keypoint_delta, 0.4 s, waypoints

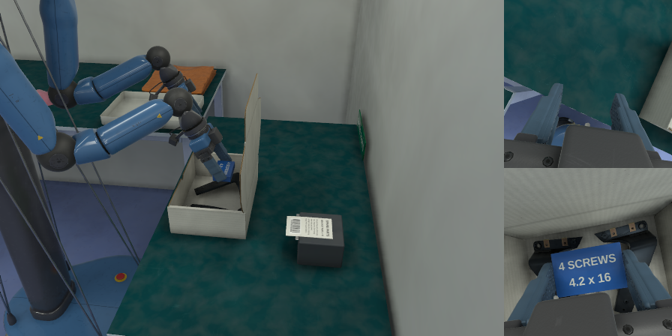R -81 672 1035, 49 87 -6, -13 0 -99, 79. L -183 658 1345, 49 87 1, 16 -9 -98, 58. Base. Camera 802, 0 55 84, 100 0 0

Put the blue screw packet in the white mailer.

R524540497455519502456520511 L500500501 B500500500
